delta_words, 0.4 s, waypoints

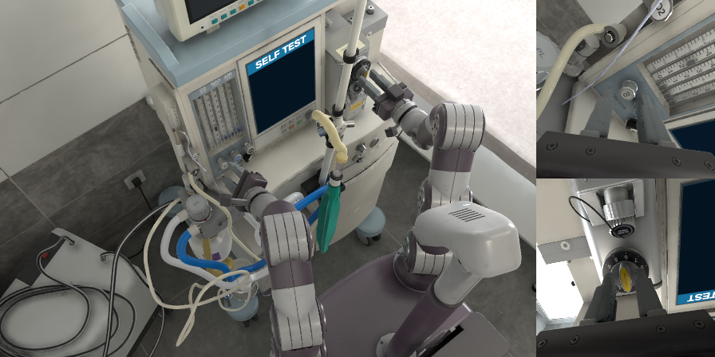R 227 1076 922, -58 -1 82, -82 0 -58, 28. L -145 1173 693, -54 34 77, 45 -66 60, 34. Camera 2282, -3 87 50, 100 4 0

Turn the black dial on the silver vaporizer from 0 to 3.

R left 7 up 1 away 9 tipaway 0 L right 23 up 15 near 35 tipnear 1 tipright 1 open 28
